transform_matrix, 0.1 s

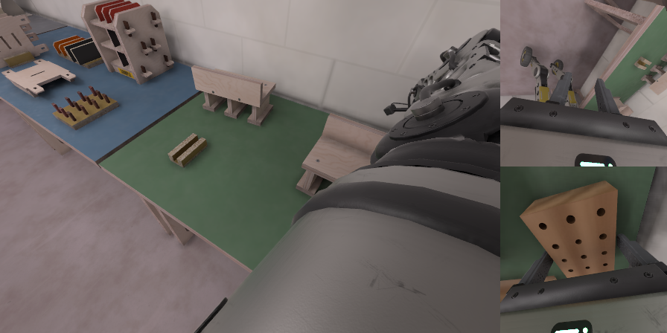R 58 -771 32, -25 -5 -97, 21 -98 0, 110. L 452 280 203, 2 -51 -86, 40 -78 48, 42. Base. Head -46 50. Camera 94 -55 535, 45 -46 -77, -72 -70 0
right matrix: 0.945 0.208 -0.253 0.058 0.201 -0.978 -0.054 -0.771 -0.259 0.001 -0.966 0.032; gripper: 0.110
left matrix: 0.916 0.400 0.017 0.452 0.351 -0.783 -0.513 0.280 -0.192 0.476 -0.858 0.203; gripper: 0.042
base: 0.000 0.000 0.000
head: -0.801 0.872

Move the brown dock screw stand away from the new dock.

right matrix: 0.945 0.207 -0.253 0.058 0.200 -0.978 -0.054 -0.771 -0.258 0.001 -0.966 0.058
left matrix: 0.916 0.400 0.017 0.452 0.351 -0.783 -0.514 0.280 -0.192 0.477 -0.858 0.203
